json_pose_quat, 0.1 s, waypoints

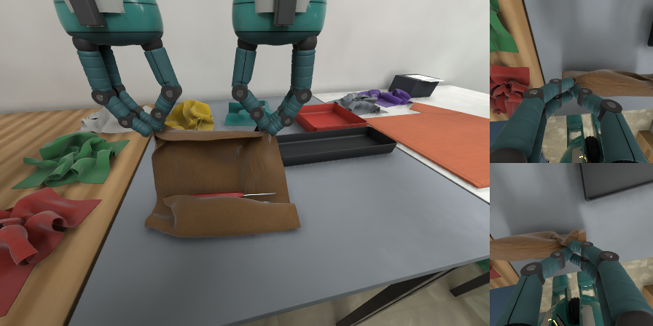R 406 -98 148, -1 0 -100, -21 -98 0, 0, tips 0 -7 146, 12 4 147, -12 4 147. L 437 61 148, 0 0 -100, -17 -99 0, 0, tips 0 7 145, 12 -4 146, -12 -4 147. Base. Head -12 38. Camera 193 -18 249, 77 -17 -61, -21 -98 0
{"right": {"position": [0.406, -0.098, 0.148], "rotation": [0.001, 0.994, -0.107, -0.004], "gripper": 0.000, "thumb": [0.000, -0.007, 0.146], "index": [0.012, 0.004, 0.147], "middle": [-0.012, 0.004, 0.147]}, "left": {"position": [0.437, 0.061, 0.148], "rotation": [0.000, 0.996, -0.086, -0.001], "gripper": 0.000, "thumb": [0.000, 0.007, 0.145], "index": [0.012, -0.004, 0.146], "middle": [-0.012, -0.004, 0.147]}, "base": [0.000, 0.000, 0.000], "head": [-0.211, 0.661]}

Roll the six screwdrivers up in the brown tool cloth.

{"right": {"position": [0.403, -0.097, 0.150], "rotation": [0.003, 0.994, -0.107, -0.002], "thumb": [0.000, 0.007, 0.139], "index": [0.012, -0.006, 0.142], "middle": [-0.012, -0.008, 0.142]}, "left": {"position": [0.435, 0.062, 0.149], "rotation": [-0.001, 0.996, -0.086, -0.003], "thumb": [0.000, -0.007, 0.139], "index": [0.012, 0.006, 0.142], "middle": [-0.012, 0.007, 0.142]}, "head": [-0.225, 0.655]}
